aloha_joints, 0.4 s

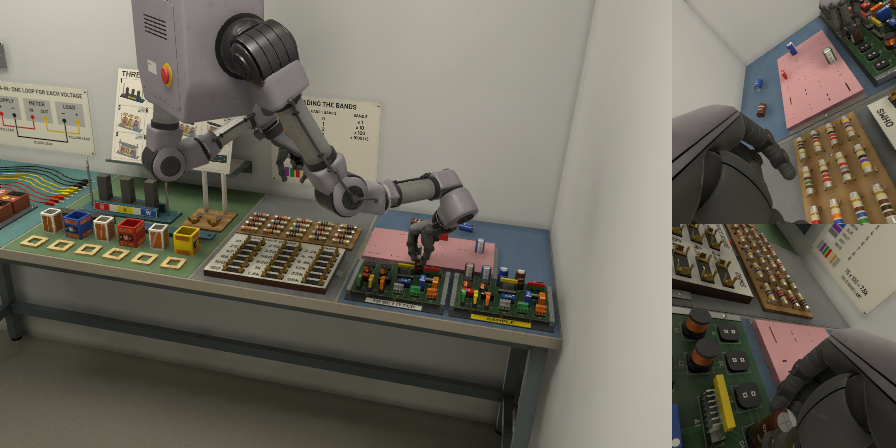R joints 24 5 65 44 -87 -89, 505 -203 44, 1 5 -100, 8 100 5, 15, tips 15 31 124, 22 60 125, 5 62 125, -12 43 55, -28 40 50. L joints -14 1 128 20 -83 -31, 372 214 159, 0 1 -100, -82 57 0, 21, tips 15 -21 124, 23 -71 125, 5 -43 74, -11 -40 66, -27 -37 59. Torso joints 608. Base. Camera -557 -1312 844, 53 74 -42, 82 -57 3
[-0.236, 0.013, 2.232, 0.352, -1.445, -0.546, 0.22, 0.015, -0.021, 0.124, 0.023, -0.071, 0.125, 0.005, -0.043, 0.074, -0.011, -0.040, 0.066, -0.027, -0.037, 0.059, 0.411, 0.091, 1.130, 0.775, -1.523, -1.560, 0.15, 0.015, 0.031, 0.124, 0.022, 0.060, 0.125, 0.005, 0.062, 0.125, -0.012, 0.043, 0.055, -0.028, 0.040, 0.050, 0.608, 0.000, 0.000, 0.000]

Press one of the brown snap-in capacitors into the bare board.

[-0.243, 0.018, 2.242, 0.356, -1.448, -0.541, 0.22, 0.016, -0.021, 0.124, 0.022, -0.071, 0.125, 0.005, -0.043, 0.074, -0.011, -0.040, 0.066, -0.027, -0.038, 0.058, 0.396, 0.089, 1.087, 0.776, -1.489, -1.593, 0.01, 0.021, 0.074, 0.100, 0.020, 0.038, 0.114, 0.005, 0.038, 0.112, -0.012, 0.042, 0.056, -0.027, 0.040, 0.051, 0.607, 0.000, 0.000, 0.000]
